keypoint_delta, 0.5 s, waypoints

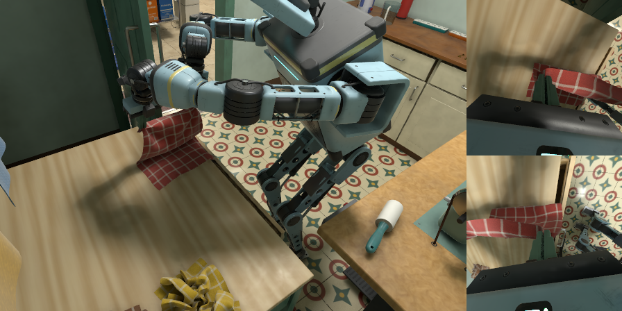R -130 632 967, -11 98 -16, 60 20 78, 2. L -280 628 823, -21 97 15, 72 5 70, 2. Base. Camera 974, 3 68 74, 100 -4 0

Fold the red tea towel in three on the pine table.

R515528478519502500513499493 L513526484516504483523505489 B500500500
